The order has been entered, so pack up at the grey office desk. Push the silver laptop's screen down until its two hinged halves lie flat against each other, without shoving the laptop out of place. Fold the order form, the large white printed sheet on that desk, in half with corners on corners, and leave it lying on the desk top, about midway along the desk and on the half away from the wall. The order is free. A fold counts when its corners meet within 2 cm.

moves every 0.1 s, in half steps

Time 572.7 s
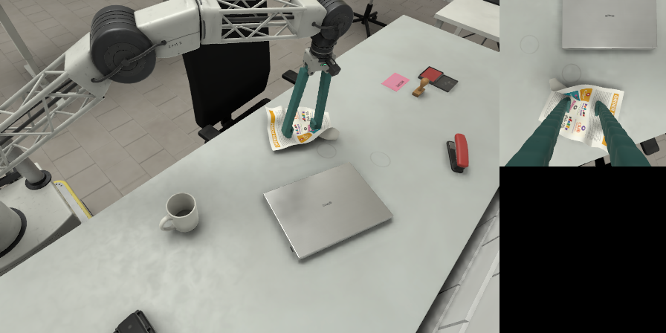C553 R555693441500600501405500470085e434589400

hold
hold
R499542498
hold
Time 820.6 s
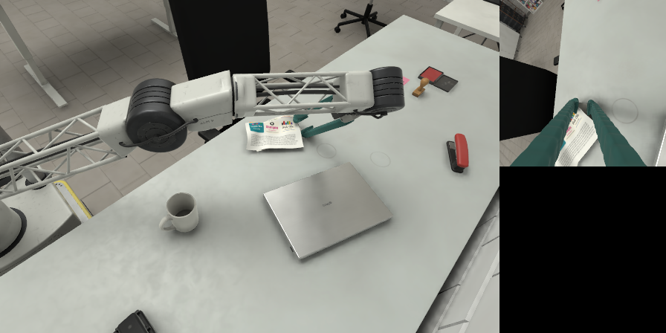C553 R556688444478581554550557434030e453612372

R498514507479504489500
R500516506477504489500
R499518504478502491504
R499518504479502490500
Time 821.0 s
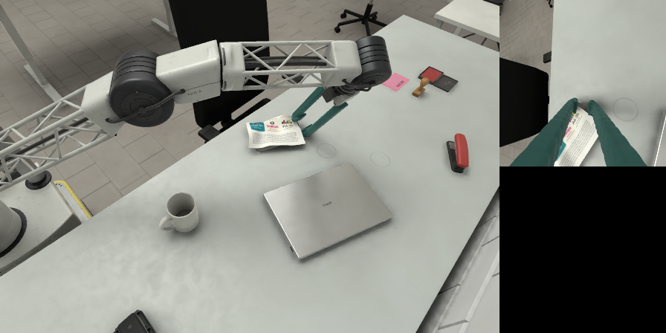C553 R556689445484590541551543425037e446601380

R499518503479500490504
R497520503479500490500
R499520503479500490500
R499520503481500490500
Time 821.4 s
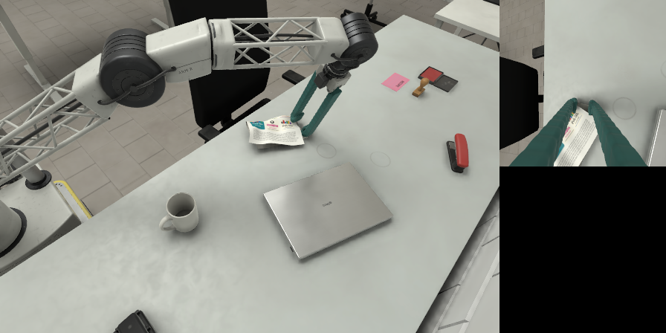C553 R555690446491596527553528420040e440594387

R501520502482500492500
R499520503480500492503
R499520503480500492504
R499522503481500494500
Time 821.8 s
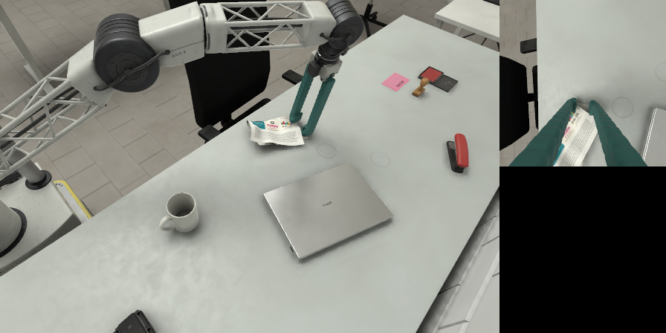C553 R555691446496599515554515417042e436590396

R500522500483500494500
R500520500488500496500
R500518500495500498500
hold
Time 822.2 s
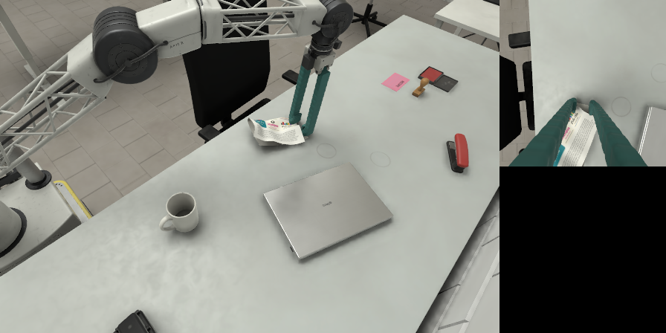C553 R555692447500600503554503416043e434590401

R499514498
hold
hold
hold
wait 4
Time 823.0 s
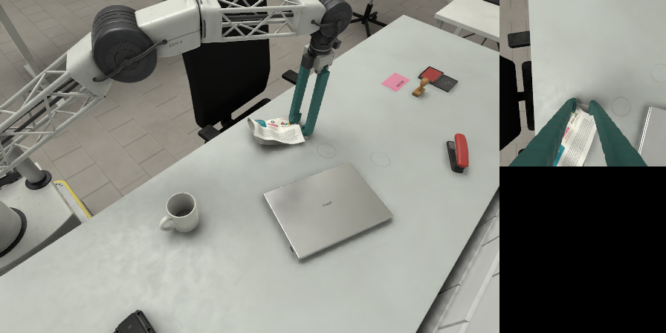C553 R555692447500600503555503416043e434589401

R499516498500500500500
R499518498497500499500
hold
R500516500
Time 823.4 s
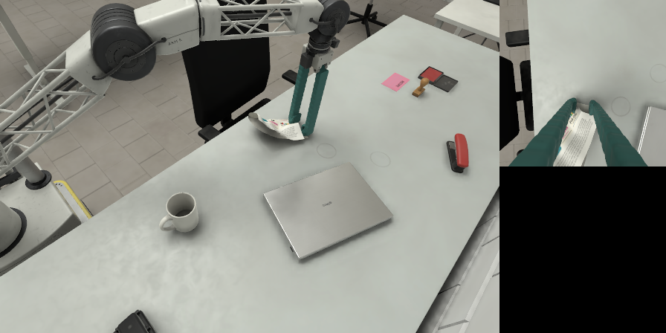C553 R555692447501600501555501416044e433589402

hold
R499516498
R499516498500500500506
hold
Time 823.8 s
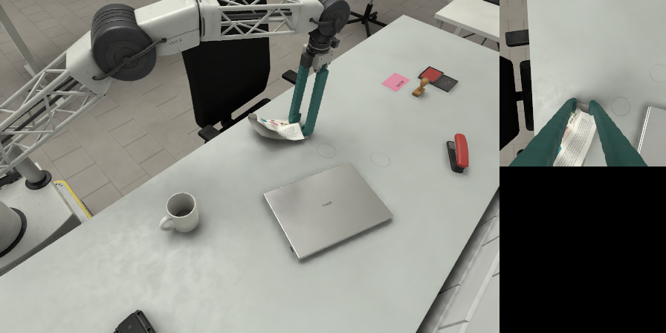C553 R555692447501600501555500416044e433589403

hold
R502518499
hold
hold
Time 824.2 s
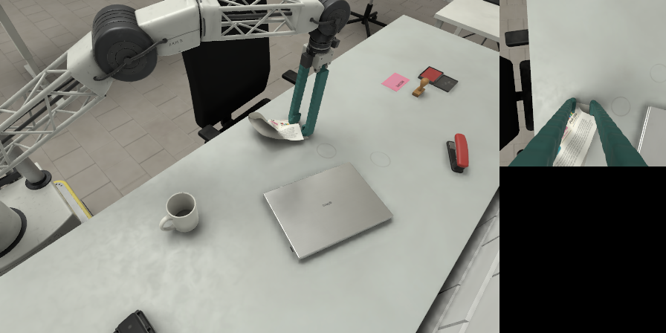C553 R555692447501600501555500416047e433590403

R499516498502500499508
hold
hold
hold
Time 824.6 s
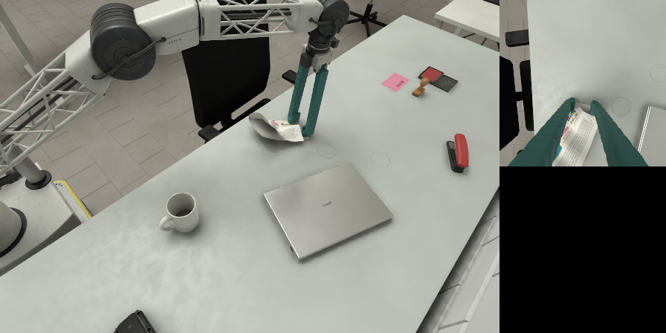C553 R555692447501600501554500416054e433589403

R499518498503500501507
R502518499
R502516499
hold
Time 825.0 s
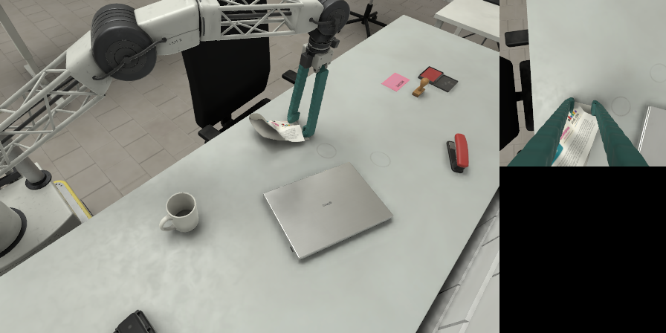C553 R555693447501600501554500416060e433589403

R500516500503498501508
R499516498
hold
R501518497
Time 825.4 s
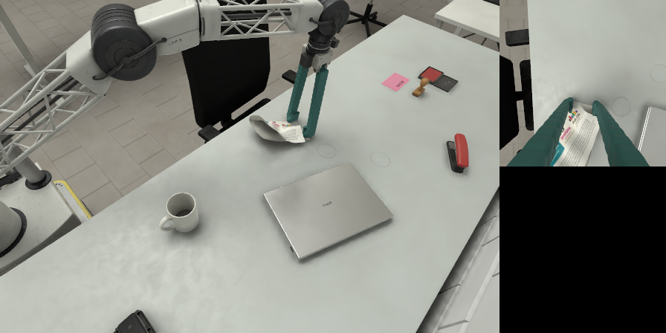C553 R555693447501600501555500416067e433589403

hold
hold
R501516497
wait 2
R502512499514502503500
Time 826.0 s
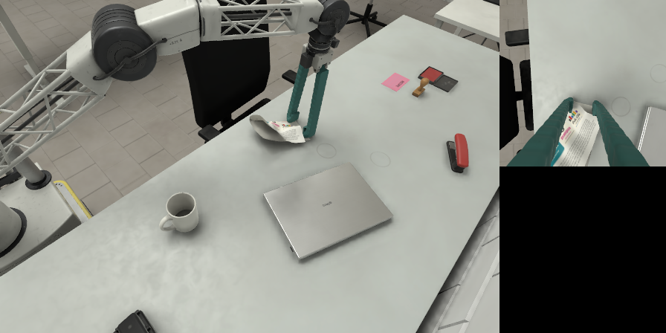C553 R555693447501600501555500416067e433589403

R502506499527502509503
R503500497534502511500
R503500497536504512500
R503498497539504513500
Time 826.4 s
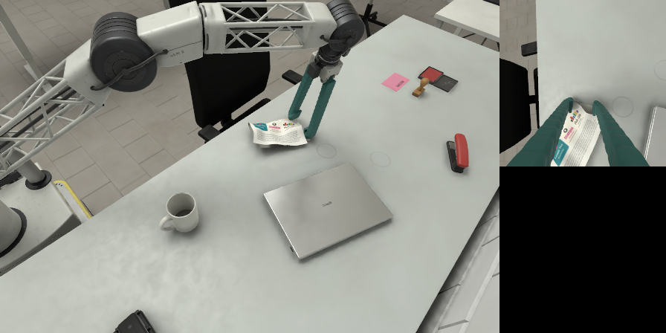C553 R556690446495598521552520417068e436589393

R502498495540502515500
R502498495540502515497
R502498495542502515500
R503498497542504515500
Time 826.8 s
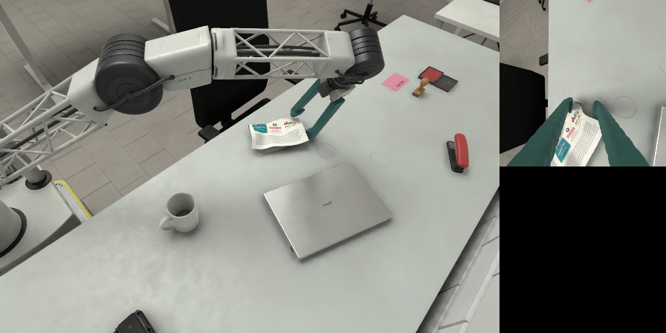C553 R557687445488590543548543423069e442593380

R503498497541504513500
R502502499529502509500
R500506500517500505500
hold
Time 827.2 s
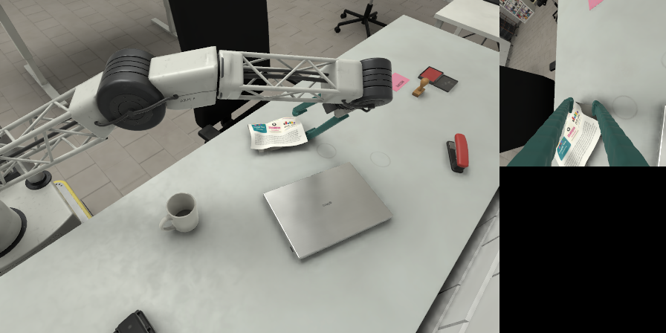C553 R557686444485582555545555430065e445596371

hold
R498510505
hold
hold
